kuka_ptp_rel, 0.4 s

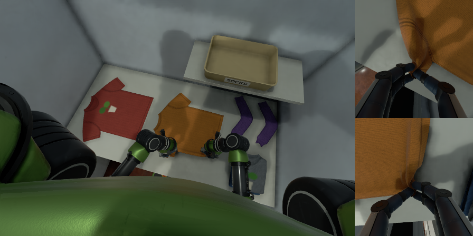R joints -6 -26 117 40 -88 102, 271 -126 42, -11 1 -99, -8 -100 0, 0, tips 0 -9 144, 12 5 146, -12 4 146. L joints -25 -35 126 30 -67 135, 232 89 67, -10 0 -99, 40 -92 -4, 0, tips 0 7 145, 12 -7 147, -12 -6 146. Torso joints 689. Base. Camera 87 11 891, 39 7 -92, 19 -98 0

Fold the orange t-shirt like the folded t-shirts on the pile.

R: PTP_REL {A1 1.45, A2 6.03, A3 -2.60, A4 1.19, A5 -7.70, A6 4.91}
R: GRIP(0.2)
L: PTP_REL {A1 6.14, A2 10.30, A3 -1.58, A4 4.02, A5 -16.33, A6 -1.02}
L: GRIP(0.5)
